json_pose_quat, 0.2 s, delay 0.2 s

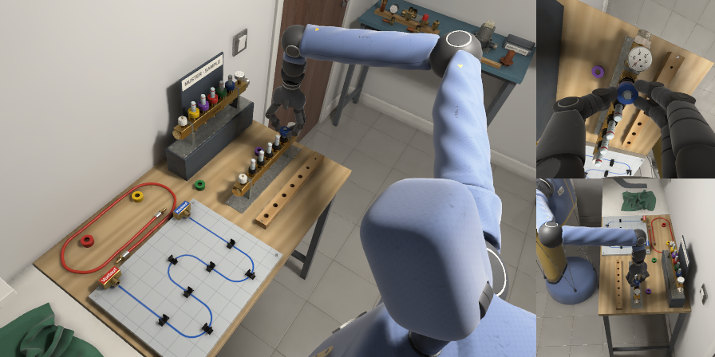R 797 -538 162, -1 -1 -100, -85 -52 1, 24, tips 0 -23 175, 15 23 178, -15 24 177. Camera 84 301 1118, 45 -49 -75, -67 -74 9
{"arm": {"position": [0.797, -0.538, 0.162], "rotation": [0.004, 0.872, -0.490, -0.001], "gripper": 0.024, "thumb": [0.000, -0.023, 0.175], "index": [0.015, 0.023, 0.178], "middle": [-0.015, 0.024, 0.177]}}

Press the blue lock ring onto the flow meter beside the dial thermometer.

{"arm": {"position": [0.798, -0.538, 0.132], "rotation": [0.004, 0.872, -0.490, 0.000], "gripper": 0.009, "thumb": [0.000, 0.014, 0.156], "index": [0.015, -0.009, 0.164], "middle": [-0.015, -0.006, 0.164]}}
